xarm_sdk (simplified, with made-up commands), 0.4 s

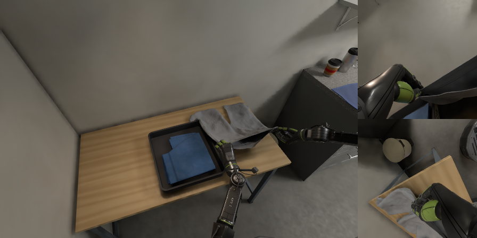R 639 -200 151, 94 29 -21, -20 -6 -98, 0, tips 14 45 123, 22 51 126, 4 51 126, -12 47 122, -27 48 109. L 640 155 154, 81 -9 -57, -57 4 -82, 0, tips 12 -43 123, 21 -48 125, 4 -51 127, -12 -47 122, -27 -49 109. Base. Camera 144 517 1029, 64 -16 -75, -28 -96 -4
right.set_servo_cartesian([638.9, -200.3, 150.7, -101.9, 0.0, -72.9])
right.set_gripper_position(0)
right.move_thumb(14.2, 45.2, 123.1)
right.move_index(21.8, 50.5, 125.7)
right.move_middle(3.7, 50.7, 126.1)
right.move_ring(-12.5, 46.6, 122.0)
right.move_little(-27.1, 48.4, 109.3)
left.set_servo_cartesian([640.0, 154.7, 154.4, -125.1, -1.1, -95.4])
left.set_gripper_position(0)
left.move_thumb(11.9, -43.0, 123.3)
left.move_index(21.4, -48.3, 125.0)
left.move_middle(4.2, -51.4, 127.0)
left.move_ring(-12.4, -47.3, 122.0)
left.move_little(-27.1, -48.6, 109.1)
base.move(0.0, 0.0, 0.0)

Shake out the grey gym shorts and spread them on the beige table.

right.set_servo_cartesian([607.5, -201.3, 126.0, -103.0, 0.0, -73.3])
right.move_thumb(21.7, 84.2, 97.6)
right.move_index(17.7, 23.5, 110.7)
right.move_middle(5.2, 36.0, 117.6)
right.move_ring(-12.5, 47.5, 122.0)
left.set_servo_cartesian([609.6, 155.6, 134.2, -127.1, -1.1, -95.1])
left.move_thumb(22.1, -83.9, 96.3)
left.move_index(17.7, -23.7, 110.4)
left.move_middle(5.2, -34.3, 117.1)
left.move_ring(-12.4, -48.2, 122.0)
base.move(-0.2, 0.0, 0.0)
